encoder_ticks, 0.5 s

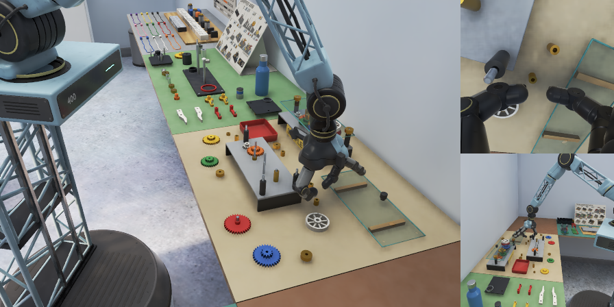R joints 8 53 10 98 -5 24 -43, 767 20 47, 8 10 -99, 70 70 13, 23, tips 0 -24 158, 30 122 159, 0 22 160, -30 124 157. Torso joints 559. Base. Camera 669 -787 666, -14 83 -54, 99 17 0
2138,2656,2160,3168,1997,2322,1555,23,0,-24,158,30,122,159,0,22,160,-30,124,157,559,0,0,2048

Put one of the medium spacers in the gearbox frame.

2137,2666,2158,3172,1994,2298,1556,23,0,-24,157,30,126,156,0,23,160,-30,124,157,559,0,0,2048
